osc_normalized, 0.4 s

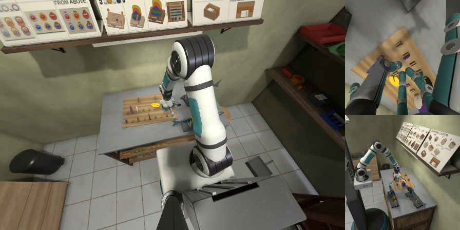R 530 81 113, 5 -1 -100, 6 100 -1, 13, tips 0 -15 147, 113 -37 129, 9 11 147, -9 12 147, -112 -36 130. Base. Head -14 59. Camera 8 171 897, 50 -12 -86, -24 -97 0

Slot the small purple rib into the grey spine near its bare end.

[-0.028, 0.081, -0.271, 0.000, 0.000, 0.000, 0.83, 0.000, 0.000, 0.000, 0.000, 0.000, 0.000, 0.000, 0.000, 0.000, 0.000, 0.000, 0.000, 0.000, 0.000, 0.000, 0.000, 0.000, 0.000, 0.000, 0.000]
